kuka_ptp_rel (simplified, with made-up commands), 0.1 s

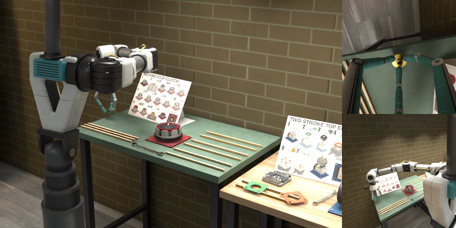R joints 93 -6 -94 53 -92 84 -71, 599 196 40, 3 1 -100, 65 -76 2, 22, tips 0 -16 199, 15 8 199, -16 9 199. Torso joints 261. Camera -1306 -1213 827, 83 46 -32, 48 -88 -1

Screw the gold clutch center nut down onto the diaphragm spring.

PTP_REL {A1 1.58, A2 4.13, A3 -0.22, A4 8.18, A5 -2.26, A6 -1.97, A7 1.80}
GRIP(7.3)
